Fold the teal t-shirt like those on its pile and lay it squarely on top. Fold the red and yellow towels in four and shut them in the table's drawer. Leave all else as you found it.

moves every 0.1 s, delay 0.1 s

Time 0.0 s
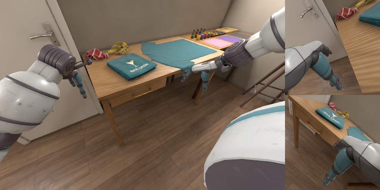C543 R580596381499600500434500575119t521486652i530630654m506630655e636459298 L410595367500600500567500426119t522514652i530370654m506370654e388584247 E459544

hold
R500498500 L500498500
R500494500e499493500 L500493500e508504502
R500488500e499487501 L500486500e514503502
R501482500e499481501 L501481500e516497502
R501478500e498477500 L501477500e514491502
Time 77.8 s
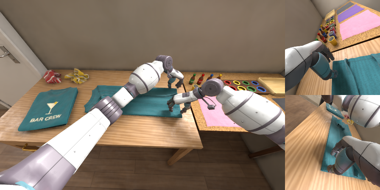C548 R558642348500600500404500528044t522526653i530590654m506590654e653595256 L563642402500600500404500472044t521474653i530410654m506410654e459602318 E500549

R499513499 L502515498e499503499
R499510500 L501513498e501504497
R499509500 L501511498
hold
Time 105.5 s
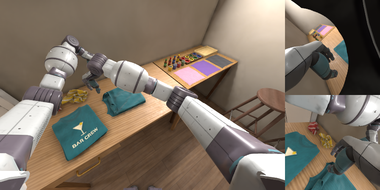C548 R421624378500600500417500555044t521526653i530590654m506590654e550597332 L409627433500600500403500474043t521474653i530410655m506410654e394588322 E500549

R530504505500512500500 L519505506500498500500
R531505505500513499500 L520505506500497500500
R532505505500513499500e523505496 L521507505500497500500
R533505505500514499500 L520507505501497500500
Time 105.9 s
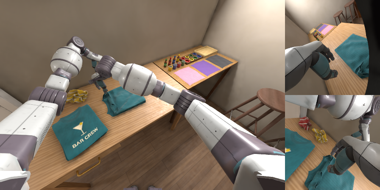C548 R434626381499600500429499570044t521526653i530590654m506590654e559601330 L417630435500600499404499471043t521474653i530410655m506410654e398590323 E500549

R534506506499515500500 L521507506501497500500
R533508506499515500500 L522507506500497499500
R533508506500516499500 L523508506500497499500
R532508507500516499500 L522509506500497500500
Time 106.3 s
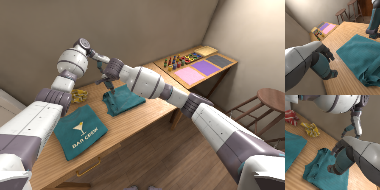C548 R448628383499600500445500583044t521526653i530590654m506590654e569605327 L426633438500600499406500467043t521474653i530410655m506410654e402592324 E500549

R531509506500516499500 L522510505500497500500
R530510507500517499500e515506493 L523510505501497500500
R529510506500517499500 L522510505501497500500
R528510507500517499500 L522510504500497500500
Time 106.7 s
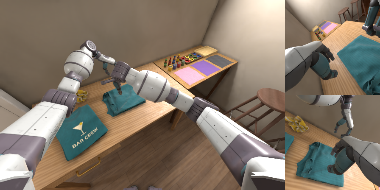C548 R461632385499600500466500594044t521526653i530590654m506590654e575608324 L435637440500600500407500463043t521474653i530410655m506410654e407595324 E500549

R525510507500517500500 L522510504500496500500
R524511508500518500500 L522511504
R523512507500519499500 L521512504501497500500
R522512507500518499500 L521512504501497500500
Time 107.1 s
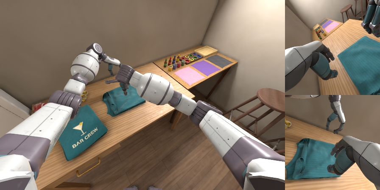C548 R471635388499600500487500599044t521526653i530590654m506590654e578612320 L443640441500600499409499458043t521474653i530410655m506410654e411598325 E500549

R521513507500518499500 L520512504500496500500
R520515507500518499500e499506495 L519513503500497500500
R519515507501518499500e498505496 L519513503500497500500
R518515506501517499500 L518513502500497500500
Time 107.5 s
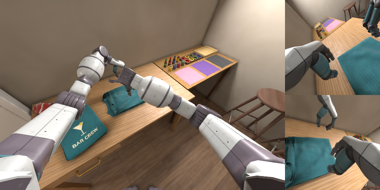C548 R481641391499600500516501599044t521526653i530590654m506590654e578615317 L452646443500600500411500454043t521474653i530410655m506410654e416600325 E500549

R517516505500517499500 L518513503500497500500
R516516505500516499500 L517513502501498500500
R514516506500516499500 L516513502501498500500
R513516505500515499500 L514513502500497500500
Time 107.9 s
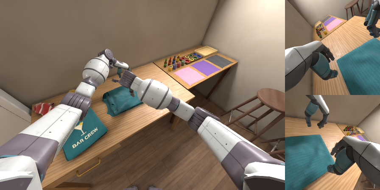C548 R487647394499600500537500593044t521526653i530590654m506590654e576618315 L459651444500600499413499451043t521474653i530410655m506410654e421602325 E500549

R511515505500514499500 L514513502500497500500
R511515505500514500500 L514512501
R510515504500514500500e492504498 L513512501500498500500
R508514503500512499500 L511511501500497500500
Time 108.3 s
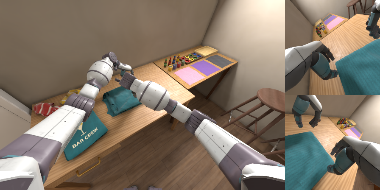C548 R494654396500600500558500581044t521526653i530590654m506590654e573621313 L466657445500600500415499448043t521474653i530410655m506410654e425604325 E500549

R507513504500511499500 L510511501
R505513503500511500500 L510510500501498500500
R505512503500510500500 L509509500
R504510503501509499500 L508508500500499500500
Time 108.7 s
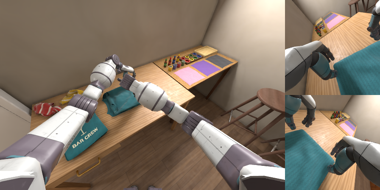C548 R496659398500600500570500572044t521526653i530590654m506590654e569623312 L470661446500600499416499445043t521474653i530410655m506410654e428605325 E500549

R504509503501508499500 L507507501500499500500
hold
R501502501500502500500 L502502500
L500500500
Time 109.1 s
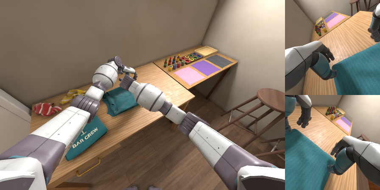C548 R498663399500600500578500562044t521526653i530590654m506590654e566624311 L473664446500600500417499444043t521474653i530410655m506410654e430606325 E500549

hold
R500501499
R500505500 L500504500
R501509501 L499508499
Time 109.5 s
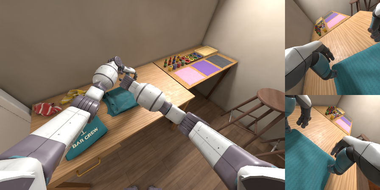C548 R498663399500600500579500562044t521526653i530590654m506590654e566624311 L473664446500600500417500444043t521474653i530410655m506410654e430606325 E500549

R502513502500501500500 L499513499
R503514502500502500500 L498515499
R503515502500502500500 L498516499
R503517502500502500500e500502498 L498517499
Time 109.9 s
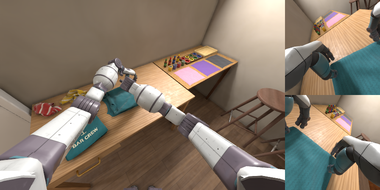C548 R499667399500600500579500561044t521526653i530590654m506590654e565625310 L472668445500600500417499444043t521474653i530410655m506410654e430607324 E500549

R503517502 L498517499
R504515502500502500500 L498515499
R503513501 L498514499
R502511501 L499511499
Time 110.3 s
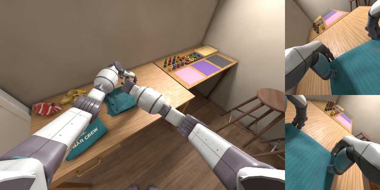C548 R500674400500600500581500559044t521526653i530590654m506590654e565626309 L472674445500600500417500444043t521474653i530410655m506410654e432608324 E500549

L499507500
R501504500
Lm500499501
Lt501502501
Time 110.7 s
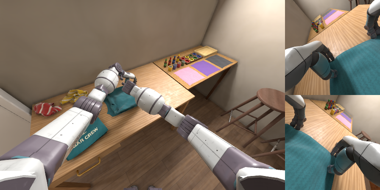C548 R501677401500600500581500558045t521525653i530590654m506590654e564627309 L471678445499600500417499444042t521473653i530410655m506410654e433607325 E500549

Rt501501500
Ri500501501
Rt500504500i500498500m500498500 Lt501499500i500502500m500503500
R500504500t500505500i500496500m500495500 L499503500t501495500i500505500m500506500
R499504500i500495500 L498503499
R498504499t500505500i500496500m500495500 L498503499i500505500m500506499
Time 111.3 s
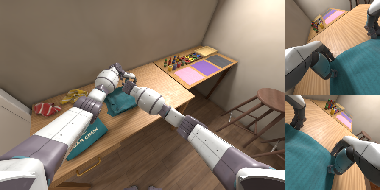C548 R500677401499600500581501558042t521526653i530589654m506588654e565627309 L471678445499600500417499444040t521472653i530412655m506412655e433607325 E500549

Rt501505500i500495500m500495500 L498503500t501496500i500505500m500506499
R499504499i500495500m500495500 L498503500t501496500i500505500m500506500
R499504499t501505500i500495500m500495500 L497503499t501496500i500506500m500505500
R498504499i500495500m500495500 Lt501495500i500506500m500505500
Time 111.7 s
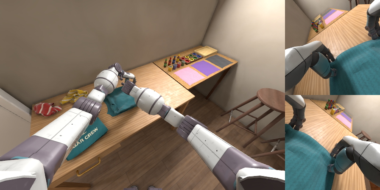C548 R500676400499600500581501558035t521529653i530584655m506583655e564627309 L471678445499600500417499444031t521469653i530416655m506418654e432608324 E500549

R498504499t500505500i500494500m500495500 L497503500t501495500i500506500m500505500
R498505499t500506500i500494500m500495500 L497503500t501495500i500507500m500505500
R498505499t501506500i500494500m500494500 L497503499t501495500i500507500m500505500
R498505499t501507500i500493500m500494500 Lt500494500i500508499m500506500
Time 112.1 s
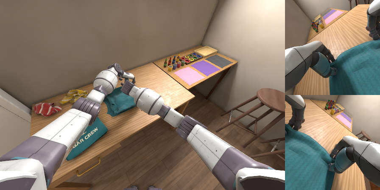C548 R499676400500600500581500558025t521532654i530579655m506578655e563627309 L470677444499600500417499444021t521464653i530422655m506424655e431609323 E500549

R498505499t501502499i500493499m500494499 L498504499t500494500i500509499m500506500
R498505499i500498499m500493499 L497504500t501496500i500509499m500506500
R498506498m500493499 L497504499t501498499i499504499m500507499
R498505498 L497504499m500507499
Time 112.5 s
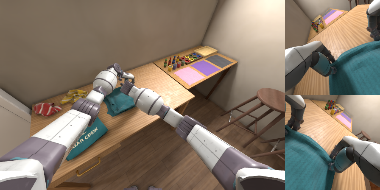C548 R498676400500600500581500558019t521533653i530574655m506572655e563627309 L469677443499600500417499444012t521462654i531428656m506430655e430610323 E500549

R497505498t501505499i500497499m500498498 L497504499m500507499
Rt501517496i499489497m500495497 Li500502499m500507499
Rt503527492i499483494m500491495 Lt501488497i500509497m501504497
Rt503530490i499481493m501490495 Lt502476493i500517494m501507495
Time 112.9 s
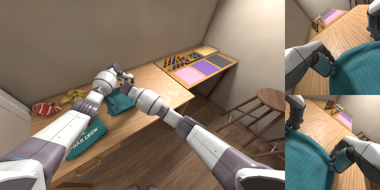C548 R497676399500600500581500558016t522536653i530573654m506571655e562628309 L468677443499600500417499444011t521463654i530429655m505435656e429610322 E500549

R500504500m501491496 Lt504466488i499523491m501510494
Rm501491496 Lm501510495
Rt502524491i500483493
Rt502525491m500490496 Lt504468488m501510495
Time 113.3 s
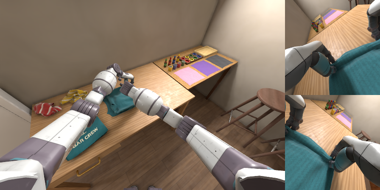C548 R497676399500600500581500558006t523543651i529569653m506568654e563628309 L468677443499600500417499444005t521460653i530434654m505436654e429610322 E500549

Ri500482493 Li499519492m501511495
Rm501490496 Li499520492
Rt502526491i500481493m501489496 Lt504468488
Rm501489495 Lt505467488m501511495
Rt502527490i500481492 Li504520491m500511494
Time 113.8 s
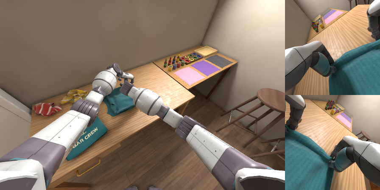C548 R497676399500600500581500558005t523543652i529569654m506567654e563628309 L468677443499600500417499444004t520460653i525434654m506436655e429610322 E500549

Rt502528490i499480492m501488495 Lm500512494
Lt505466487i503521491
hold
Rt502529489i499480492m501487494 L500504500
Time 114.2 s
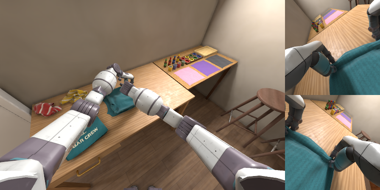C548 R497676399500600500581500558005t523542653i530568654m506566655e563628309 L468677443499600500417499444003t521460653i527434655m504438654e429610322 E500549

Rt502530489
hold
R500505499i500479491 L499503501
R499502499500501499500t502531488m501487494 L498500500500499499500
R497498498 L497495499
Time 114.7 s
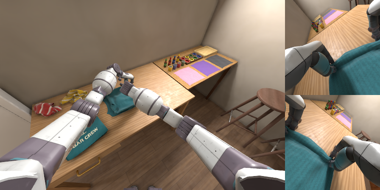C548 R498676399500600500581500558004t524542653i533566655m506566655e563628309 L468677443499600500417499444003t520460653i525434654m504438654e429610322 E500549

R495494498500501499500 L495492498501500499500
R495490497m500486493 L494488498501500499500
R495487496501501499500i492483493 L494486497501499498500
R494487495m500486493e497495504 L495485496e487501494
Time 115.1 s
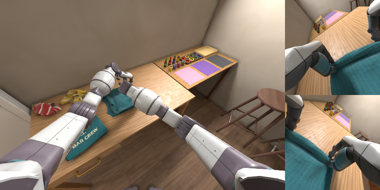C548 R496673397501600501582499557004t524541653i536564654m506566656e562627308 L466673441501600501418501443003t520460653i525434654m504438654e426612319 E500549

R493486495500501498500t502533487i494481491m501486493 L494486494501500499500
R493484496500501498500i500479491 L491485494501500499500
R492483495500501498500e496493507 L491484494500499498500
R490482495501500499500e506479520 L490483495500499498500
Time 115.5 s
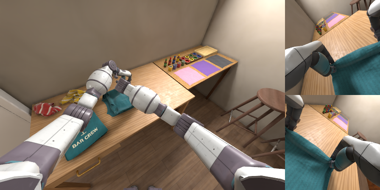C548 R493666396503600502583496556003t521542653i525566655m506564655e560626311 L464666440503600503418504443003t520460653i525434654m504438654e421613317 E500549

R487482496502499499500e517455539 L492484495
R495487496501500499500e523438548 L494489495501500499500
R501493496499501498500e516452535 L495492496
R501493497e506475517 L494492496500500498500
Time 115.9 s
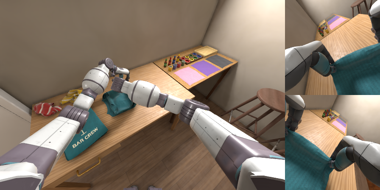C548 R489660395505600506582493556003t521541653i525565655m506564655e565610324 L461660438504600504419506442003t520460653i525434654m504438654e416614315 E500549

R493487494499500499500e499474517 L492485495501500497500
R489477493501499498500e498456526 L487478493502499497500
R486471492502499496500e493443530 L484472491502499497500
R484472490501499496500e488443527 L483474488502500497500
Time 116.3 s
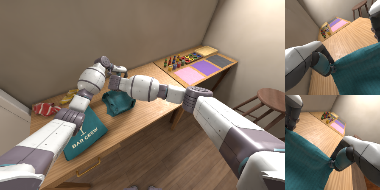C548 R488654392507600506582490556003t521541653i525565655m506564655e566596332 L458653436507600506419509442003t520459653i525434654m504438654e411615312 E500549

R483471489501499496500e484444524 L483473488502500496500
R483469489501499497500e482445520 L481471489502500496500
R483469489501499497500e480448516 L481470488502500496500
R484469490501499496500e478450512 L480470487502499496500
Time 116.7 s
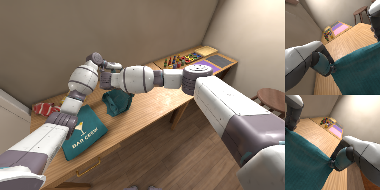C548 R481640388513599510581484557003t521542653i525566655m506564655e561573342 L450640431512599510420516442003t520459653i525434655m504438654e404616307 E500549

R483470489501498496500e477455509 L480472487502499496500
R483470490502497497500e479458506 L480472488502498497500
R484472490502497497500e481462504 L480473488502497497500
R485473491501497497500e482466503 L481473487502497497500t505466487
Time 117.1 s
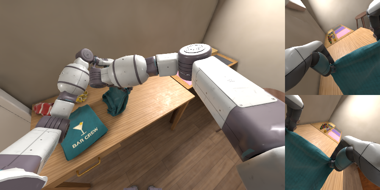C548 R475630384517598514578479559003t521542653i525566655m506564655e552554347 L443630427516598513422521441003t520459653i525434655m504438654e397616303 E500549

R486474490501496497500e483469501 L481473487502496497500
R486474491501496497500e484469500 L481474487502496497500
R486474492502496498500e484470499 L481475488502496498500
R486477492501497498500e485474498 L482478488501497498500
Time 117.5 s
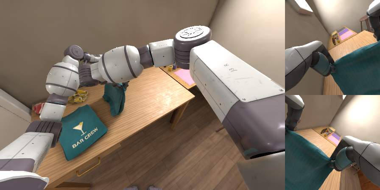C548 R468617380520596518573473562003t521542653i525566655m506564655e545541347 L434617421520596518426526438002t520459653i525434655m504438654e390616297 E500549

R487478492501497498500e486476498 L483478488501497498500
R488477493502497498500e486476497 L483478489502497498500
R489480493501497498500e487478497 L483481488502497498500
R490481494501497498500e488479496 L484481489501497498500
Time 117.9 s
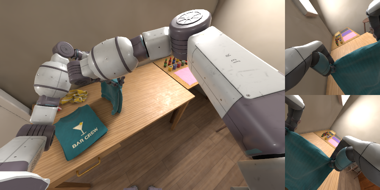C548 R463609377521596521570471565003t522542653i525566655m506564655e539530346 L428609417521596520430529435002t520459653i525434655m504438654e384616293 E500549

R490482494501497498500e489481496 L485482490501497498500
R491484494501498498500e490484496 L487485491501497498500i503522491
R492486495501498498500e491486497 L487487492501498498500
R492487496501498498500e492487496 L488486493501498499500
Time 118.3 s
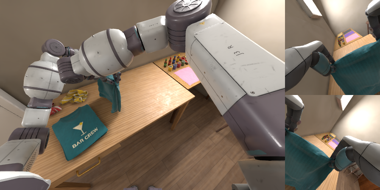C548 R459601375523594523566467567003t522542653i525566655m506564655e535522345 L422601412523594523434533433001t522458653i534435655m504438654e380615289 E500549

R495491497e495491497 L492491495m502511495
Re498495499 Lt502468487i490517492
L500501499500500500500
hold
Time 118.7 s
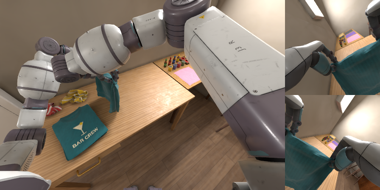C548 R457598374524594524565466568003t522542653i525566655m506564655e532518344 L419598410523594524435534432000t522456653i539437654m504441654e378614288 E500549

L500498501
hold
hold
L500500499
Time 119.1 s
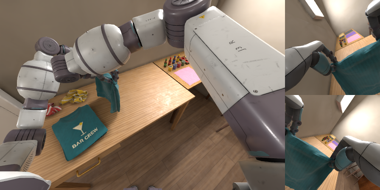C548 R457598374524594524565466568003t522542653i525566655m506564655e532518343 L419598410523594525435534432000t522456653i538437655m504441654e378615287 E500549

hold
hold
hold
L500499500
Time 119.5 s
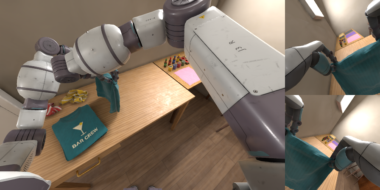C548 R457598374524594524565466568003t522542653i525566655m506564655e532518343 L419598410523594525435534432000t522456653i538437655m504441654e378615287 E500549

hold
hold
hold
hold
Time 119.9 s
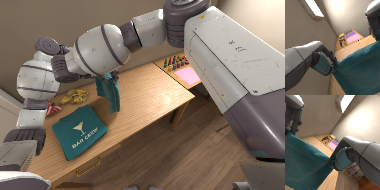C548 R457598374524594524565466568003t522542653i525566655m506564655e532518343 L419597410523594525435534432000t522456653i538437655m504441654e378615287 E500549

hold
L500500500
hold
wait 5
R498498499500498500500 L496498496500498500500
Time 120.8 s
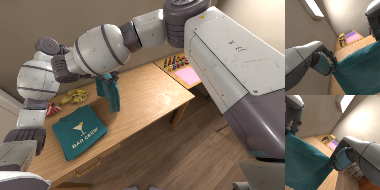C548 R457598374524594524565466568003t522542653i525566655m506564655e532518343 L419598410523594525435534432000t522456653i538437655m504441654e378615287 E500549

R496496498500496500500e504502501 L491496492500496500500
R495494498501494500500e506504501 L488494489500495500500
R495494498500494500500e506504501 L487494489500495500500
R495494498500494500500e505502501 L487493489500494500500
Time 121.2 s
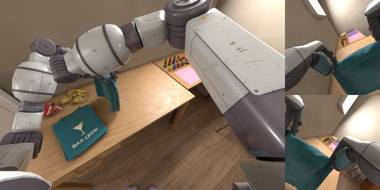C548 R456596374522594526561465572003t522542653i525566655m506564655e533519344 L416596407522594526439534428000t522456653i538437655m504441654e376615284 E500549

R494495498500493500500e505502501 L486495488500493500500
R493495498500493500500e505503502 L485494487500493500500m503509495
R492492499500492500500e505501501 L484493486500493500500
R491493498500492500500e505503501 L482493486500492500500
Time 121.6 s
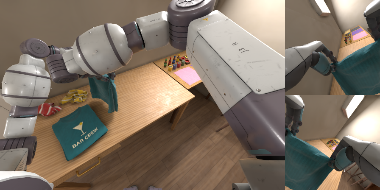C548 R453594373520594528554466577003t522542653i525566655m506564655e535520344 L410594403520594528445534424000t522456653i538437654m504440654e372616278 E500549

R490492499501492500500e505503501 L482493485500492500500
R490493499500491500500e504504501 L481492484500491500500
R489494499500491500500e505505502 L481494484499491500500
R488493499500490501500e506509502 L481493484500491500500
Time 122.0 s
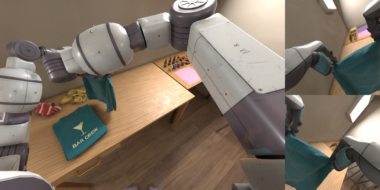C548 R449591373516594530543466583002t523542653i525566655m506564655e537521345 L402591396516594530457534417000t522456653i538437654m506440654e369616271 E500549

R487494499500490501500e506515503 L480494484500490500500
R486494500500490500500e506518503 L479494483500490501500
R486495500500490500500e504518503 L479494482499490501500
R485495500501489500500e504508501 L478495482500489500500
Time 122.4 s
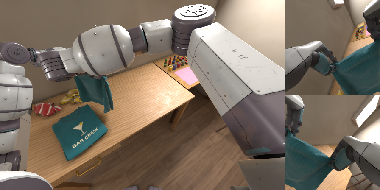C548 R444589372512594532533466588002t523542653i525566655m506563655e539527346 L394589390512594532467534412000t522456653i538437654m506440654e365617264 E500549

R484496500500489500500e503502500 L478496482500489500500
R483496500500488500500e503506501 L478496482500489500500
R483497500500488501500e503514502 L477497482499489501500
R482500501500488501500e502512502 L477500482499488501500
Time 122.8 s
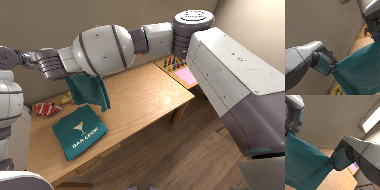C548 R436587373507594533516466593002t524542653i525566655m506563655e539529346 L384586382507594534483535408000t521456653i538437654m506439654e363618256 E500549

R479498503500488501500e500504500 L476498482500488500500
R477498503500488500500e498508500 L475498481500488500500
R476499503500488501500e498517500 L475499481499488500500
R475500504500488501500e498515500 L475499482499488501500
